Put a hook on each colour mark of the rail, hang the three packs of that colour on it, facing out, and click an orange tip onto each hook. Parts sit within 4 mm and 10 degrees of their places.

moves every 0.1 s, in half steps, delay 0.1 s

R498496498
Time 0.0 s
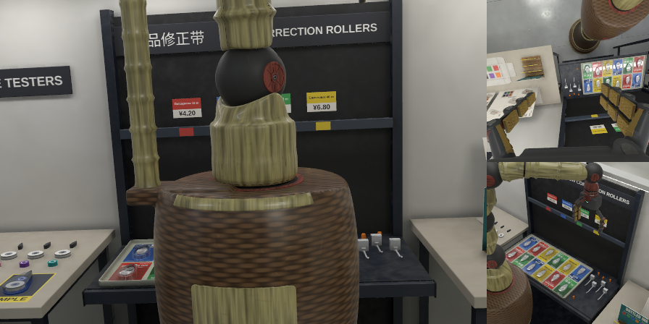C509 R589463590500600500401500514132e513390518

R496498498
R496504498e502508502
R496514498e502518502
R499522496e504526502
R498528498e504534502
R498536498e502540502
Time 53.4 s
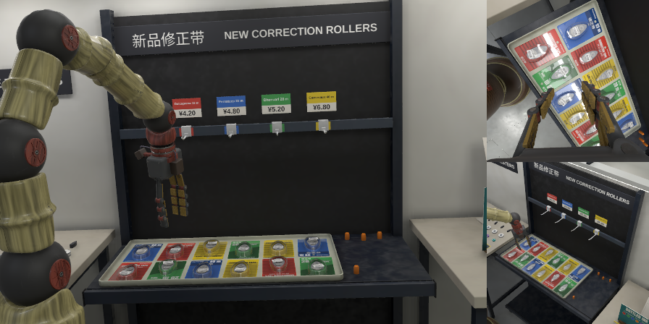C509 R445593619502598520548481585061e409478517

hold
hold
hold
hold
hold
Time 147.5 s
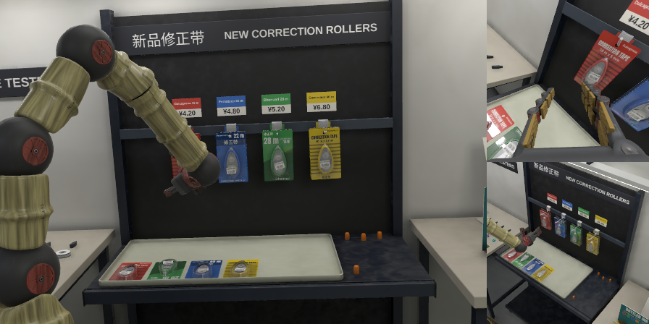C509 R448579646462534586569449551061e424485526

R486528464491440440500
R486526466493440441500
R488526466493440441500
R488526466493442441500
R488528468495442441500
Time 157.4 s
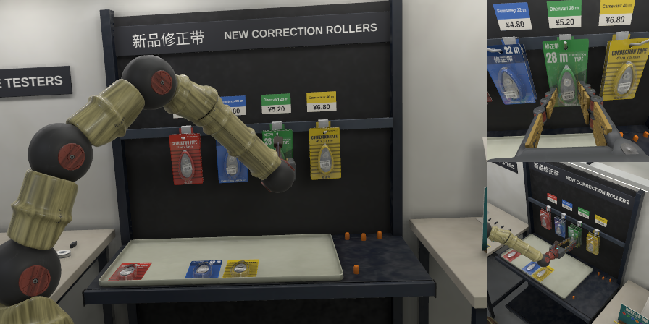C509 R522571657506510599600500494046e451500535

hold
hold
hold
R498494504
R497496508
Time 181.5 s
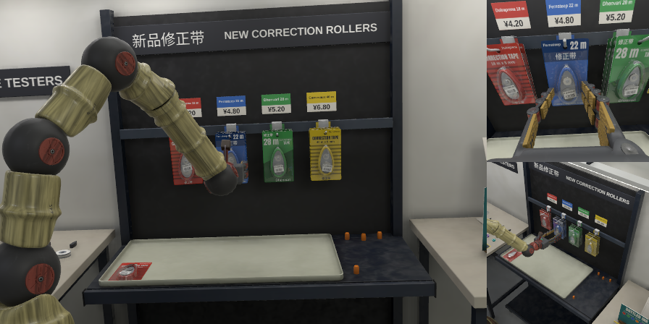C509 R487572659506510599600501494061e433490534

R478508447484476516500
R461518443473466525500
R439528436458458531500
R418534431446456532500
R404538430434458526500
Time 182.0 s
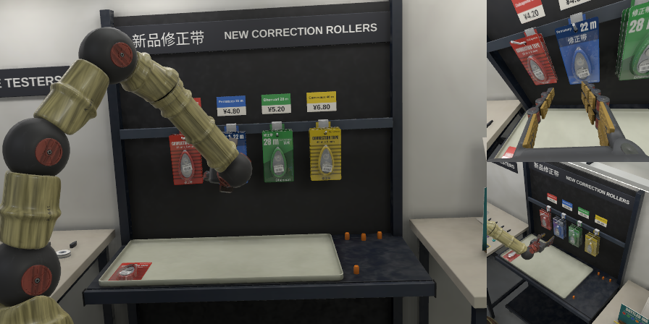C509 R477576644478531592596522516061e434486527

R392544430425466519500
R386546431420472508500
R379548433422482494500
R379550435428490481500
R379550437437498470500
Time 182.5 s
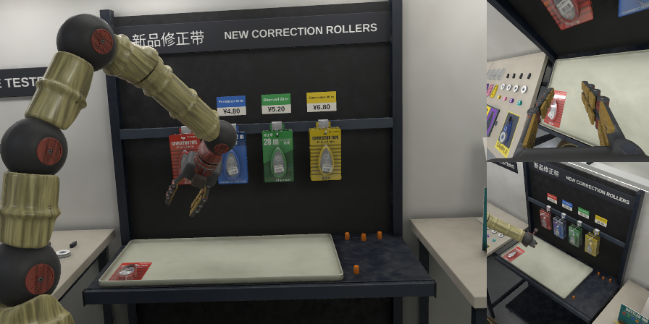C509 R450589627457575550590541515061e425480525

R381550439448504461500
R386552443463506457500
R395552451477508457500
R414552461489506462500
R435548472498506471500
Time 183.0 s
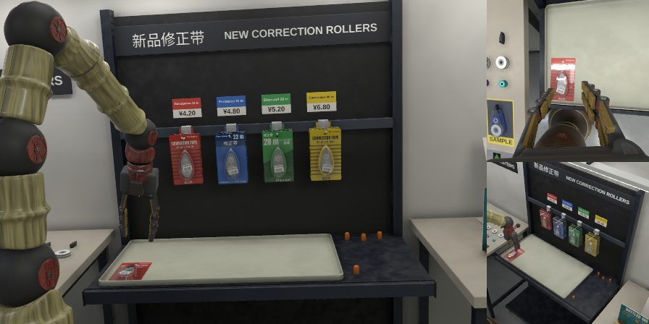C509 R421603613489597521599511500061e404474518

R460542481500504484500
R479534489
R492522497
R498512498
hold
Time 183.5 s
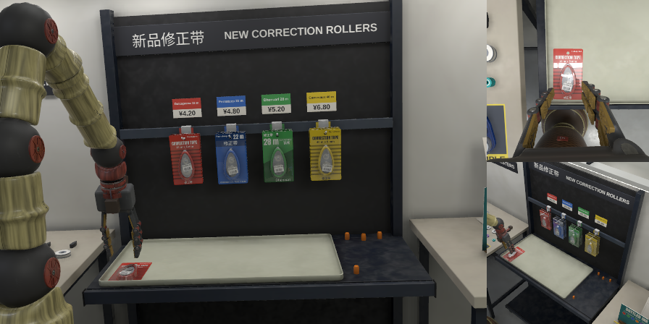C509 R413612610500598520600500498061e400474518

R500498496
hold
hold
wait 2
R504498499
hold
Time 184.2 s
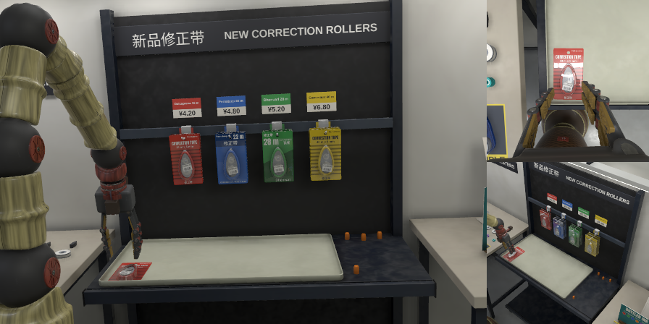C509 R413613610500598520600501498061e400474518

R504498499
hold
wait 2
R500514502
R499532506
R499550510
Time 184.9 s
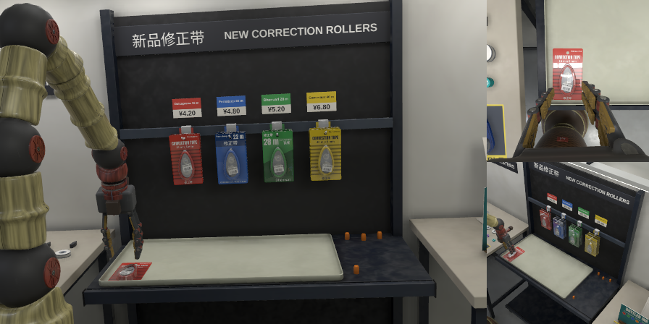C509 R414614610500598521600501498061e400475519

R501552510
R501544506
R500530502
R500516498
R500510498500500500482
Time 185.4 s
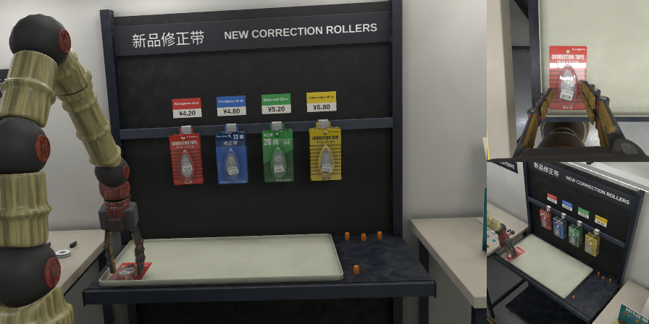C509 R413626612500598520600501498061e402479530

hold
hold
hold
hold
hold
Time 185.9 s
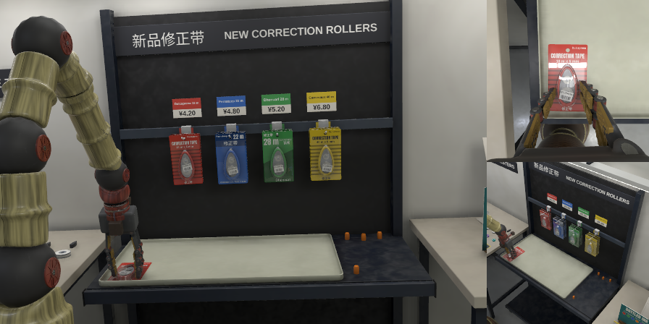C509 R413627612500598520600501498051e402479531

hold
hold
R500496498
R500482498
R502464498498498504500
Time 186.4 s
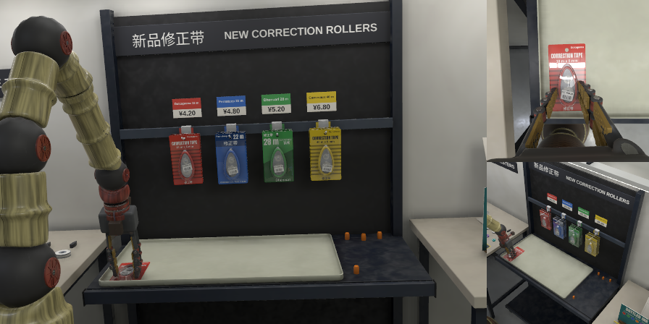C509 R413627612500598520600500498045e402479531

R508444501490496515500
R514436504482490530500
R523434513482486548500
R530438520488482563500
R537446527503482573500
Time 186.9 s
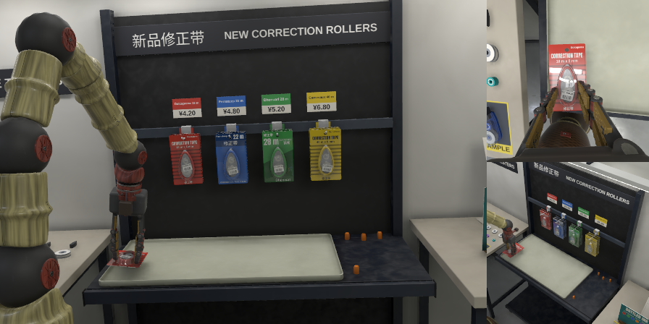C509 R415615613481598510598519503045e406478530

R540452531521484575500
R542458531539492571500
R544460532555502563500
R544464532564512552500
R542468531571520541500
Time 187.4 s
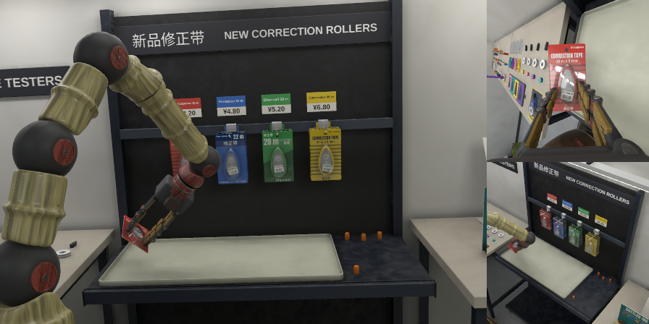C509 R425603621428565522569568524045e429488540

R538472531575530528500
R538474531574538517500
R538474531572544505500
R538476531569548496500
R538476531564554486500
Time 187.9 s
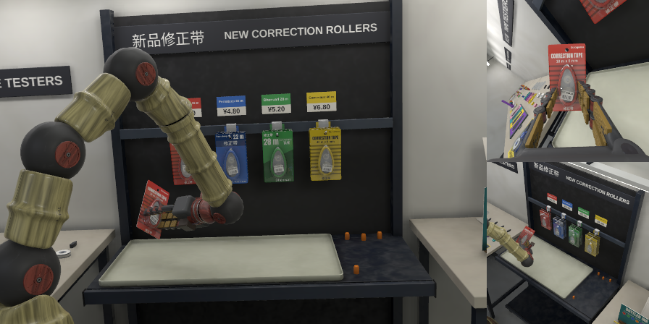C509 R436596630430519568564559550045e442496539

R539476529559558481500
R537474529552562474500
R534476530544564469500
R531476530536562466500
R527476528528558469500
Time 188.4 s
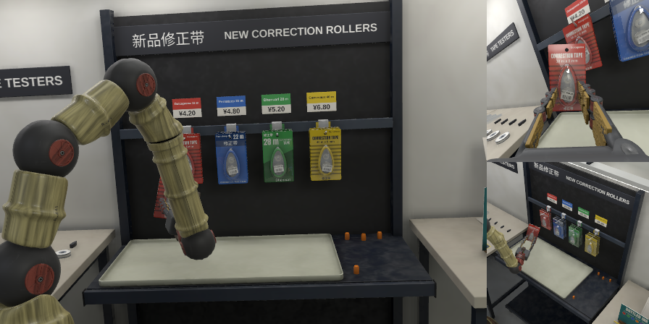C509 R445590638472486595593522530045e440502543

R521476527519548474500
R515478524513538479500
R511478526508524487500
R507478525
R506482519
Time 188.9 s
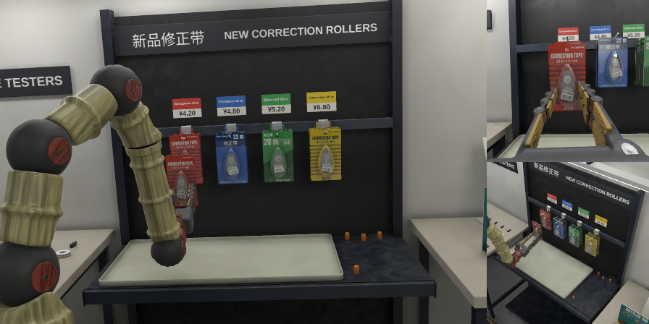C509 R451585646504473596600498495045e431504550

R503488508500500500500
R500494502
hold
hold
hold
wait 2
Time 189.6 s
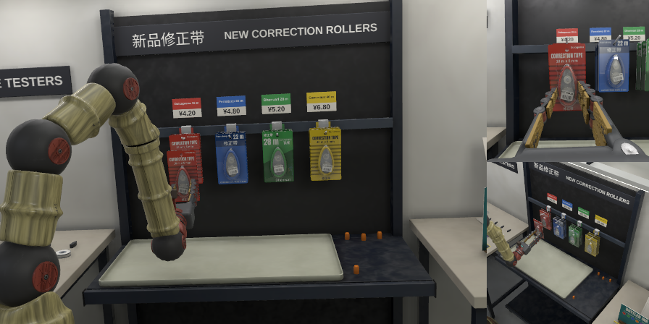C509 R451583649505473596600498495045e430503550

R498496498
R496496498
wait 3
R500482500
R500466500502500500500
R500450502504500500500
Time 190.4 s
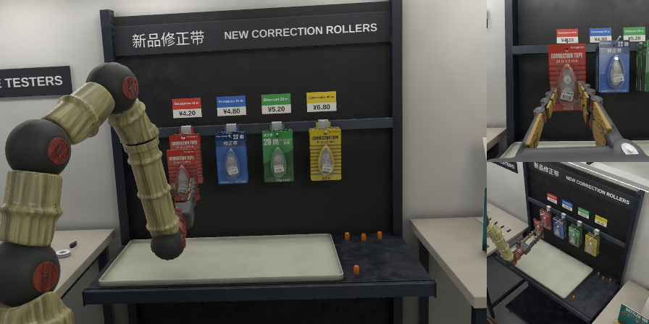C509 R451581649505472596600498495045e429503550

R497448506
R498456516502500500500
R499470522502500500500
R501486520
R500494514
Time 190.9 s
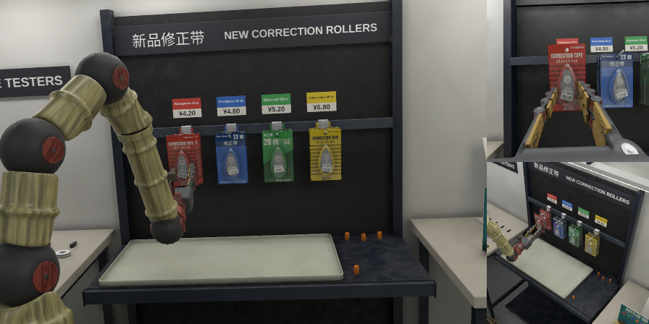C509 R451572653505471595600499495045e426497546

R501496510
R501496510
R501496512
R501500512
R499502512
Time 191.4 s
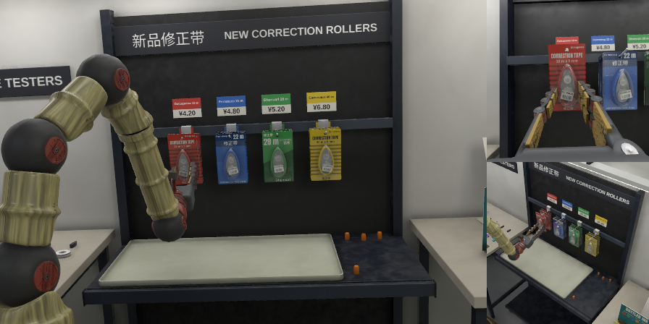C509 R452572656505470595600499494045e426498547

R500502514
R500502516
R500504516
R498504514
R499504510
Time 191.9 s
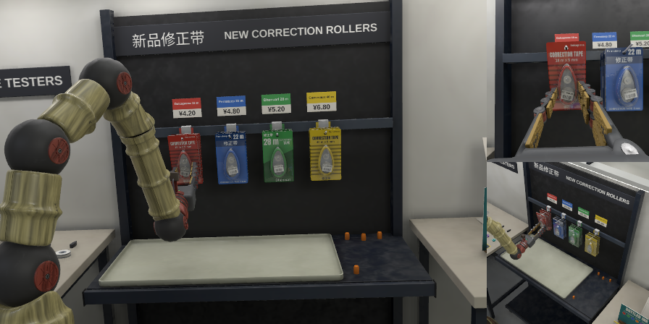C509 R452573660505470595600499494045e426500550

hold
hold
hold
R499498492494500499500
R497498490490500501500
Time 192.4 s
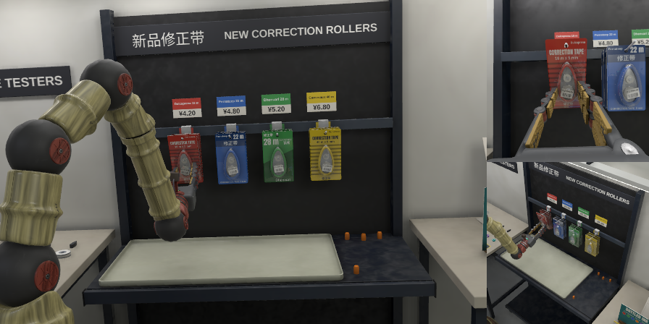C509 R452573662505470595600499494045e426501551

R498494486488500501500
R498494486486500500500
R500492486484500500500
R500492486484500500500
R498490486484500500500
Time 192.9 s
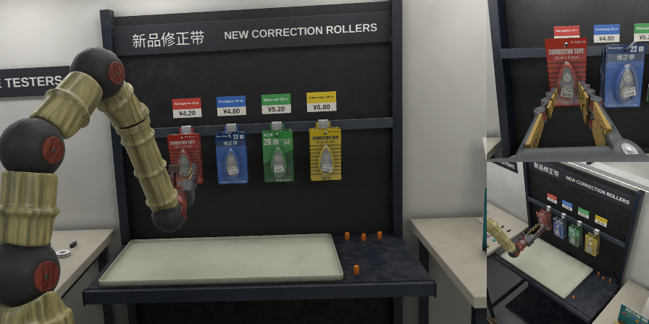C509 R452573659505482598600499495044e424495545

R498492488486500500500
R499494492488500501500
R502498500492500501500
R501502510
R500504516
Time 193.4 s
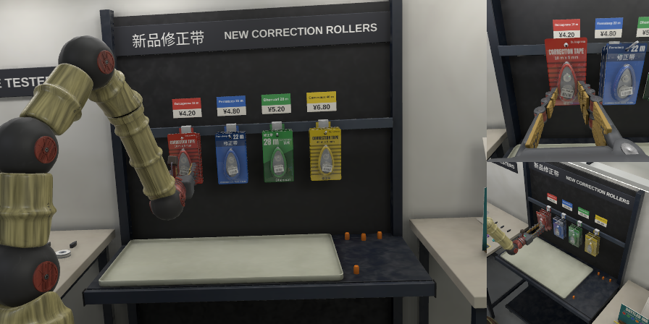C509 R452572657505492600600498495044e421489538

R500502514
R499498508
hold
R498496498
hold
hold
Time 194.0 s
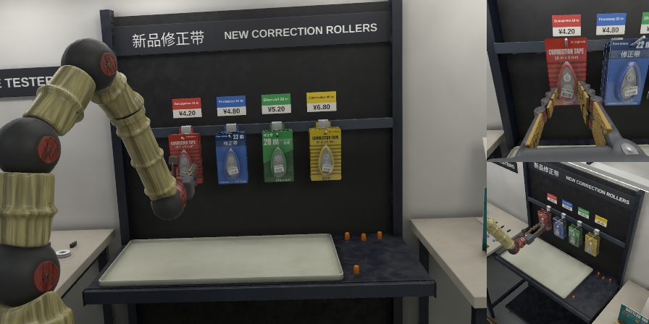C509 R452573660505492600600498495044e421490540

R500496502498500500500
R501496506496500501500
R499496506496500501500
R500498504
R498498502
R500500500500500500517
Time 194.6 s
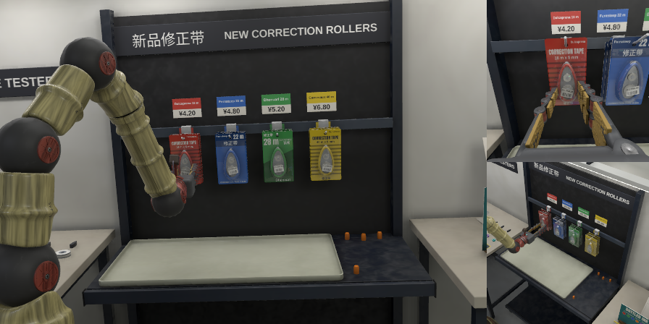C509 R452573662505495600600499495044e421490540

hold
hold
R498496498
hold
hold
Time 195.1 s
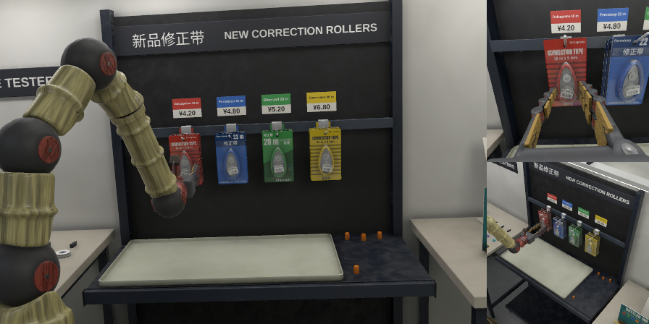C509 R452574662505495600600499495056e421490540

R499498496
R499498480
R498498464500498498500
R498500451498488488500
R498506449497476473500
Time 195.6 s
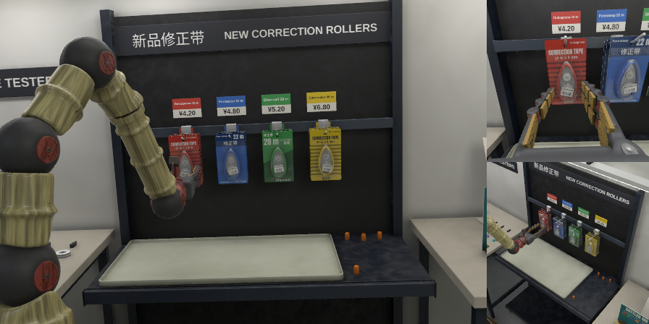C509 R452574658505495600600499495062e421489538

R501512446497462457500
R505514442497452447500
R509516441497448439500
R509516443498446437500
R511516445498446435500
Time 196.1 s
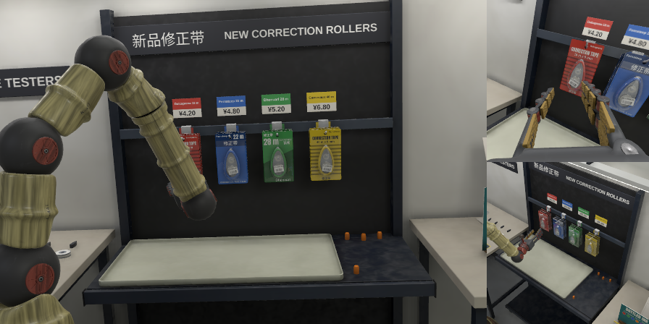C509 R453577645472502596589463527062e431490532

R512516449500446434500
R512516451502446434500
R512516453502446434500
R514516453504446436500
R514514453504444436500
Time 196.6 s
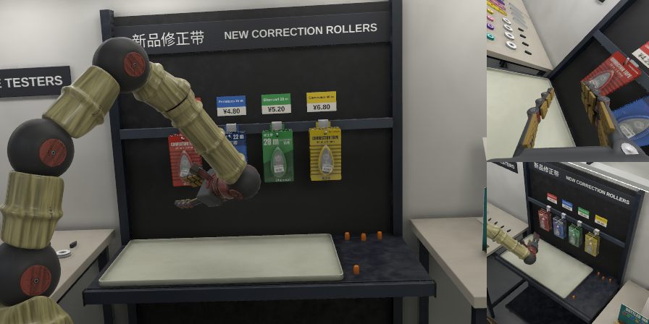C509 R456582632439528574535425557062e439491530

R516516454504444436500
R516514456504444434500
R516514456502444436500
R518514456502444436500
R520514456500442437500
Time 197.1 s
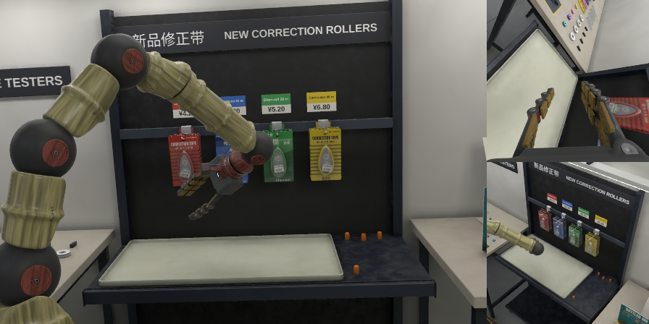C509 R460586620435562544463423553062e438489530

R519514458500442437500
R519514458498442437500
R519512458496442439500
R519510460493442441500
R519510462493446445500
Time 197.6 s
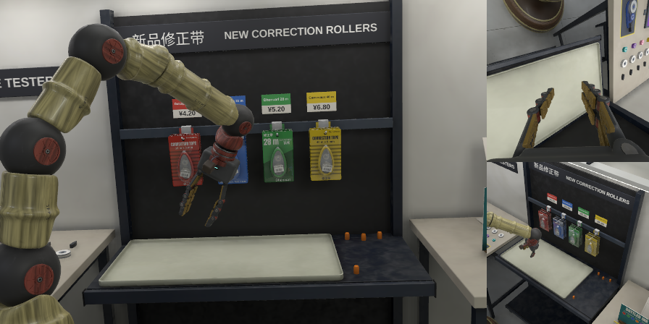C509 R465591610461591516411458520062e428484527

R516508468492454453500
R513506473491462461500
R510504481492472469500
R508502487495480479500
R503500490497488490500
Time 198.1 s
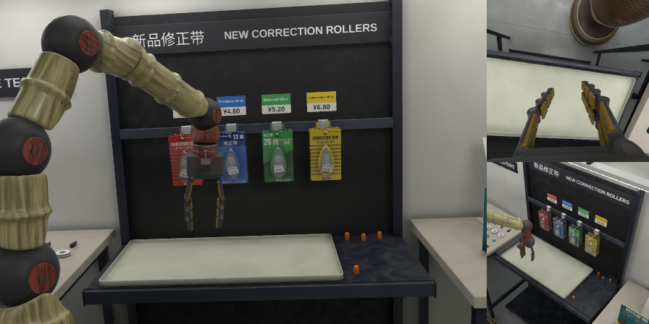C509 R470594602495600502401495485062e418480523

R501500492499494496500
R501498494
hold
hold
hold
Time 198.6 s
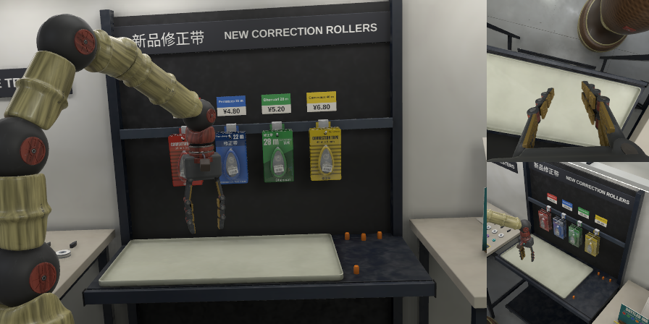C509 R470594601500600500402500479062e416480522

B500498500
B501491500
B503481500
B505470500
B506460500
B508451499
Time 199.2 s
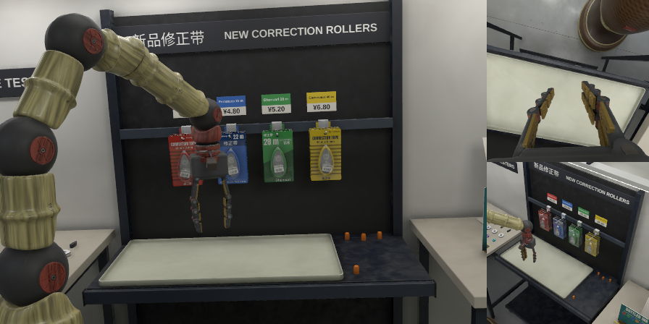C509 R477594601500600500402500479062e423480523

B509443499
B510437499
B510433500
B511430500
B511428500
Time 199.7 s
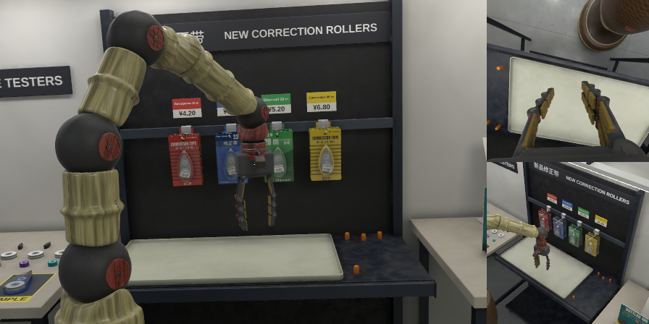C509 R507594601500600500402500479062e453480523

B511429499
B511431499
B510435499
B509440500
R496496498 B508447500
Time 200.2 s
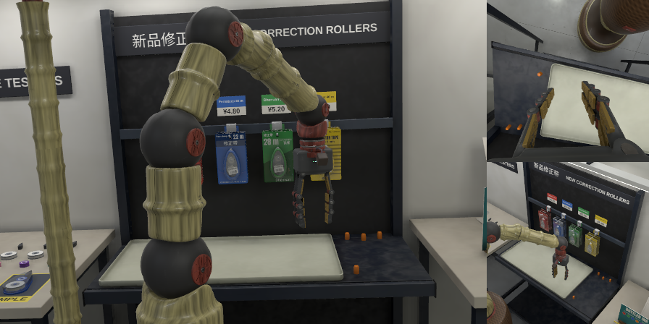C509 R544594601499600500402499479062e489480523

B507455500
B506464499
B504474499
B502484500
hold
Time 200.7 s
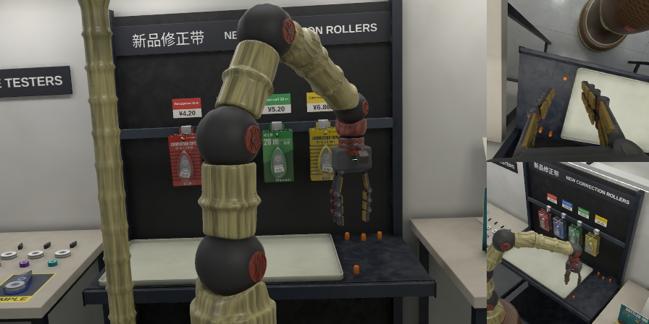C509 R566594601499600500402499480062e511480523

hold
hold
hold
hold
hold
